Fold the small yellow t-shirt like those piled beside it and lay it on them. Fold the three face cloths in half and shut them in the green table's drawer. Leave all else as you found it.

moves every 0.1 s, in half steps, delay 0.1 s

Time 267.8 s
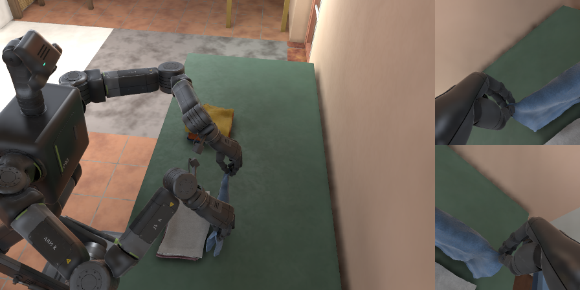C543 R509729406500600500599500488000t516537625i522551626m508552625r487547622l472549610e434713357 L516728462499600500401499512000t517455621i523440626m505446624r488450621l472447609e465689539

hold
L498498501
hold
R499498504
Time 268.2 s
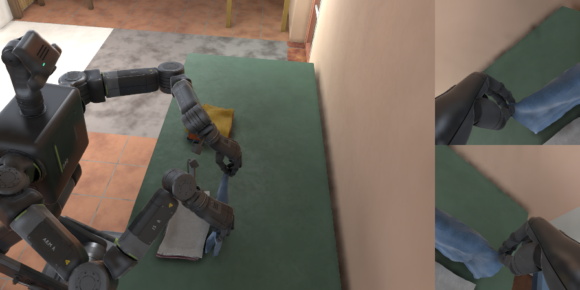C543 R509729405500600500599500488000t516537625i522551626m508552625r487547622l472549610e434713356 L516728461499600500401499512000t517455621i523440626m505446624r488450621l472447609e465689539

hold
hold
hold
hold
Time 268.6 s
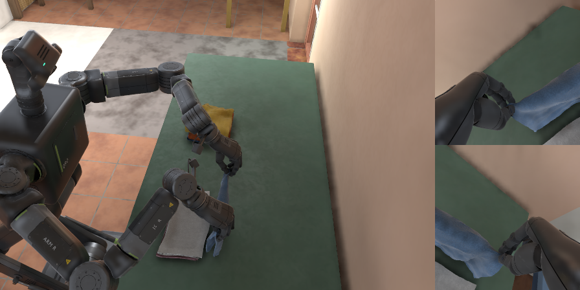C543 R509729406500600500599500488000t516537625i522551626m508552625r487547622l472549610e434713357 L516728461499600500401499512000t517455621i523440626m505446624r488450621l472447609e465689539

hold
hold
R496512501 L494514501
R492526500 L492530500
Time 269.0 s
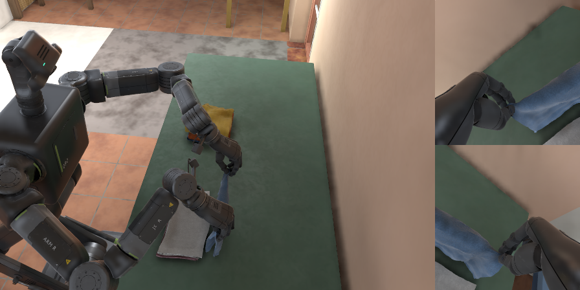C543 R509729406500600500599500488000t516537625i522551626m508552625r487547622l472549610e434713357 L516728461499600500401499512000t517455621i523440626m505446624r488450621l472447609e465689539

R488536499 L489540501500500498500
R488532499 L487536501
R479522501500500498500 L479524503
R472508505501500496500 L472510505499500498500
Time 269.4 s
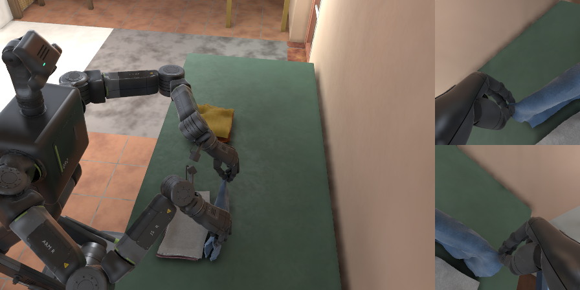C543 R507736406500600500599500488000t516537625i522551626m508552625r487547622l472549610e432716356 L514736461500600500401500512000t517455621i523440626m505446624r488450621l472447609e465693540

R466500504 L466500506499500496500
R466500506499500496500 L464500505
R466500504 L466500504501500496500
R466500504499500496500 L468500504501500496500
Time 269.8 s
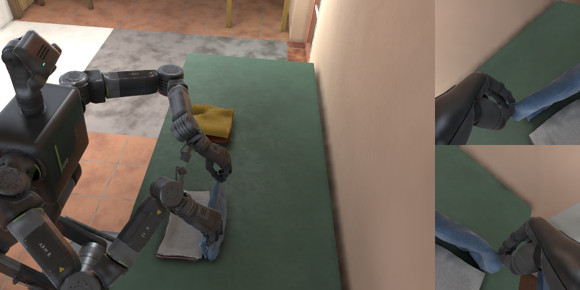C543 R500737407503600500599497488000t516538625i522551626m508552625r487547622l472549610e427719352 L507737462503600500401503512000t517455621i523440626m505446624r488450621l472447609e463695543

R466500504 L466500504499500496500e495498511
R466502506499500498500 L464502504499500498500
R466504506499500496500 L464504505499500496500
R464510505499500494500 L464510505499500494500
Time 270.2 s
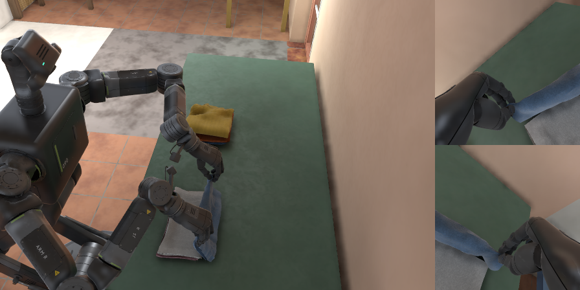C543 R493738407506600499599494487000t516538625i522551626m508552625r487547622l472549610e424720350 L500738463506600499401506512000t517455621i523440626m505446624r488450621l472447609e462695545

R462512505499500494500 L462512505499500494500
R462512505499500494500 L462512505499500494500
R462512505499500494500 L464512505499500494500
R462512505499500494500 L464512505499500494500
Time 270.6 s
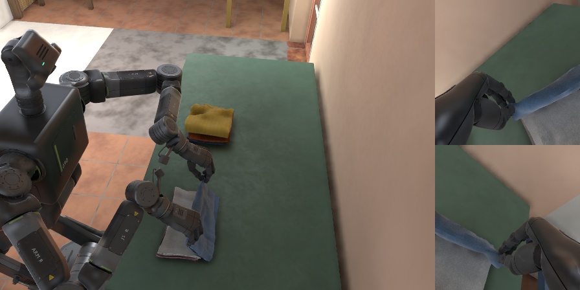C543 R487740408510599499599490487000t516538625i522551626m508552625r487547622l472549610e420722348 L494740464510599499401510512000t517455621i523440626m505446624r488450621l472447609e461697547

R466514504499500494500 L466514506499500494500
R470518505499500496500e481508487 L468520504499500494500e497510505
R470522505499500496500 L468524504499500494500
R470522505498500493500 L470520503499500494500
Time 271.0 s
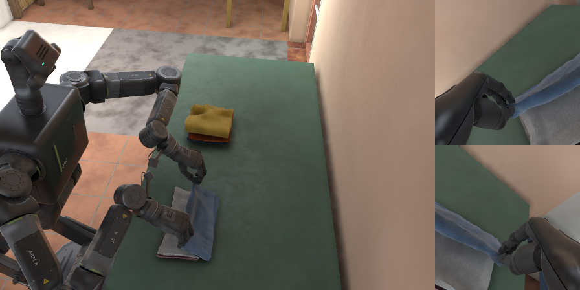C543 R480745409514599498598485487000t516538625i522551626m508552626r487547622l472549610e415725345 L487745465515599498402515512000t517455621i523440626m505446624r488450621l472447609e460700548

R470520505500500492500 L470520503499500494500
R470522505499498494500 L470522505499500494500
R470526503499500494500 L468526504499500496500
R470528505499500496500 L470528505499500496500
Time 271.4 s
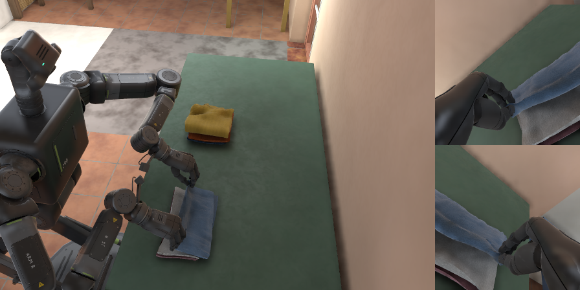C543 R474750410519598498597480488000t516538625i522552626m508552626r487547622l472549610e409728344 L481749465519598498403520512000t517455621i523440626m505446624r488450621l472447609e459705548

R468530504499500496500 L470532505499500496500
R470530505499500496500 L472530505499500496500
R481520503 L479520501
L492506500500500498500t504465478
